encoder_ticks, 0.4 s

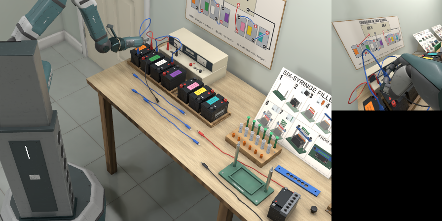R joints 62 41 124 -59 65, 378 -509 990, 81 -35 -46, -32 -94 15, 0, tips 17 36 105, 19 56 108, 7 45 63. Torso joints 677. Base. Camera -1459 -512 2226, 73 -5 -68, -5 -100 2
2748,2517,3464,1374,2793,0,17,36,105,19,56,108,7,45,63,677,0,0,2048

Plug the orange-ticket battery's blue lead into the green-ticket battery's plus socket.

2742,2675,3376,1294,2857,0,20,46,100,21,45,103,7,46,62,677,0,0,2048
